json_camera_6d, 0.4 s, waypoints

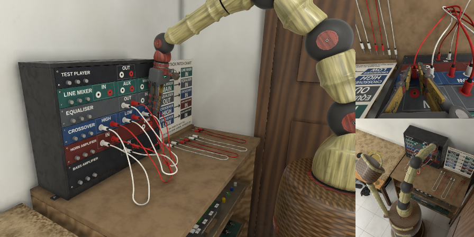R -98 -43 1060, -16 92 36, -52 24 -82, 21. Base. Camera 461, 0 -96 -27
{"arm": {"position": [-0.098, -0.043, 1.060], "rotation": [0.837, 0.320, -0.443, -0.523, 0.235, -0.819], "gripper": 0.021}, "base": [0.000, 0.000, 0.000]}

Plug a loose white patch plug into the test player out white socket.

{"arm": {"position": [-0.080, -0.061, 1.052], "rotation": [0.837, 0.324, -0.442, -0.524, 0.235, -0.819], "gripper": 0.025}, "base": [0.000, 0.000, 0.000]}
